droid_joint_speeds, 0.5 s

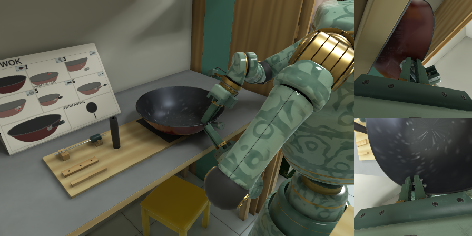R joints 58 -4 -76 109 67 -115 -45, 370 157 98, 35 39 -85, 0 -91 -42, 9. L joints 32 44 -101 102 31 120 19, 352 171 74, 80 -19 56, -40 52 76, 12. Torso joints 287. Base. Camera 24 830 537, 49 -71 -50, -82 -57 1

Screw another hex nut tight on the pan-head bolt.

[0.00, 0.00, 0.00, 0.00, 0.00, 0.00, 0.00, 0.94, -0.23, 0.04, 0.31, 0.03, 0.01, -0.26, -0.92, 1.00, 0.000, 0.000, 0.000, 0.000]
